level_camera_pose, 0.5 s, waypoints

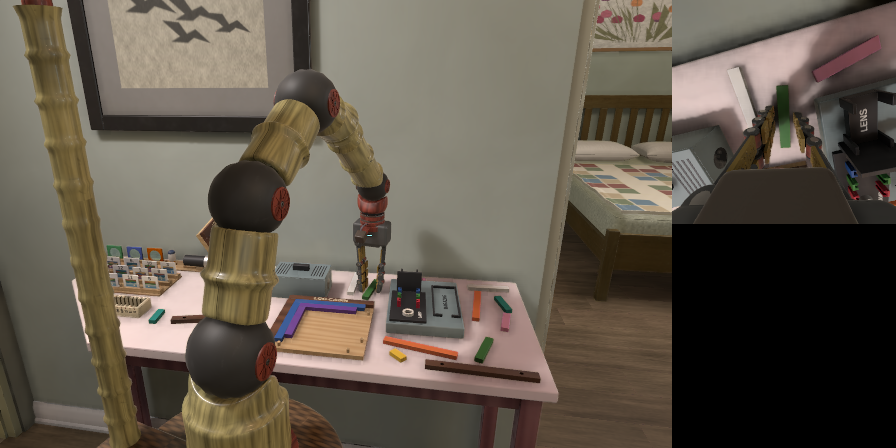R 89 573 1138, 0 100 0, 93 0 -38, 30. Base. Camera 596, 0 33 94, 100 1 0
R522643534500600500593500462030 B500500500

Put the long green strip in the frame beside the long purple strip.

R522643535500600500593500462011
